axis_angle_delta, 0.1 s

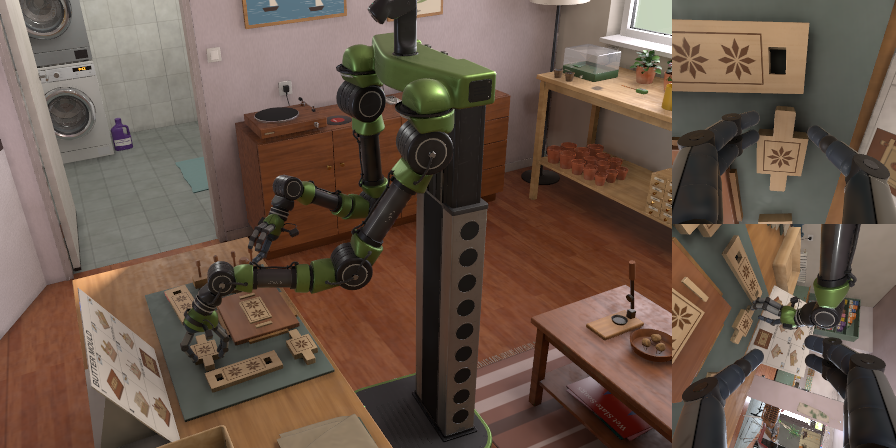R 493 -47 1065, 66 70 -27, 2 34 94, 45, tips 0 -31 146, 12 31 147, -12 31 147. L 689 143 895, 0 0 -100, 100 5 0, 53, tips 0 35 146, 12 -35 147, -12 -35 147. Base. Camera 746 1570 1996, -26 -84 -47, -94 32 -5

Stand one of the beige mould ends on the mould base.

right position: 0.1 0.1 0.0; gripper: 4.5; thumb: 0.0 0.0 0.0; index: 0.0 0.0 0.0; middle: 0.0 0.0 0.0
left position: 0.0 -0.1 -1.0; gripper: 4.7; thumb: 0.0 -0.5 0.0; index: 0.0 0.5 0.0; middle: 0.0 0.5 0.0
base: 0.0 0.0 0.0
